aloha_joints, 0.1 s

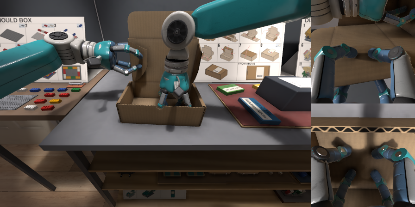R joints 79 25 -85 82 82 -75 31, 458 -54 13, 0 -1 -100, 74 67 -1, 47, tips 0 -33 121, 27 0 120, 0 27 120, -27 0 121. L joints 40 24 -23 75 109 -63 -27, 535 52 144, 8 -98 -17, -71 7 -70, 23, tips 0 20 121, 22 0 119, 0 -17 120, -16 0 120. Torso joints 432. Base. Head 0 36. Camera 162 0 241, 82 0 -58, 0 -100 0
[0.705, 0.425, -0.407, 1.308, 1.910, -1.095, -0.467, 0.18, 0.000, 0.020, 0.121, 0.022, 0.000, 0.119, 0.000, -0.017, 0.120, -0.016, 0.000, 0.120, 1.381, 0.438, -1.490, 1.428, 1.438, -1.314, 0.547, 0.37, 0.000, -0.033, 0.121, 0.027, 0.000, 0.120, 0.000, 0.027, 0.120, -0.027, 0.000, 0.121, 0.432, 0.000, 0.000, 0.000, 0.001, 0.620]

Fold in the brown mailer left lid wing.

[0.700, 0.436, -0.396, 1.300, 1.921, -1.112, -0.477, 0.39, 0.000, 0.036, 0.123, 0.033, 0.000, 0.122, 0.000, -0.032, 0.123, -0.032, 0.000, 0.123, 1.355, 0.428, -1.507, 1.414, 1.413, -1.281, 0.545, 0.42, 0.000, -0.033, 0.122, 0.033, 0.000, 0.123, 0.000, 0.033, 0.123, -0.033, 0.000, 0.123, 0.431, 0.000, 0.000, 0.000, 0.002, 0.619]
